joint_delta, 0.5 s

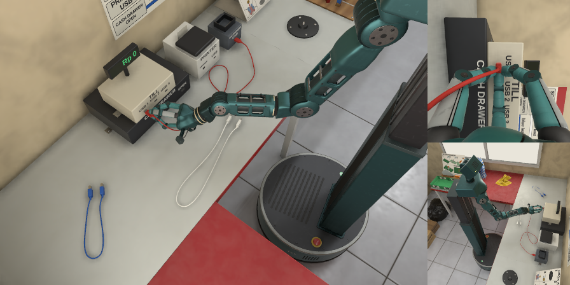R joints -24 14 77 17 -38 15, 639 240 910, 97 24 -2, 13 -47 87, 1, tips 0 -12 152, 10 6 151, -2 1 150. Torso joints 695. Base. Camera 105 759 1918, 25 -43 -87, -89 -46 -3

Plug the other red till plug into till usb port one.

R508523466514508483503t500516491i480488487m516491488 B500500500
